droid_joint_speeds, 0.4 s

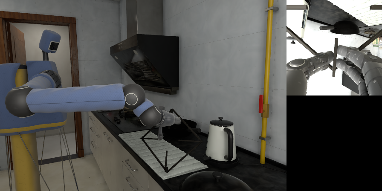R joints 122 100 -116 74 -53 59 -48, 634 -854 264, 67 68 -29, -71 70 0, 0, tips 0 -10 176, 15 12 178, -15 12 177. Torso joints 661. Base. Camera 189 -1662 496, 36 93 -12, 93 -36 -2

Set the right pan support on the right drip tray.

[0.28, 0.16, -0.03, 0.43, 0.11, -0.25, 0.35, 1.00, 0.000, 0.000, 0.000, 0.000, 0.000, 0.000, 0.000, 0.000, 0.000, 0.002, 0.000, 0.000, 0.000]
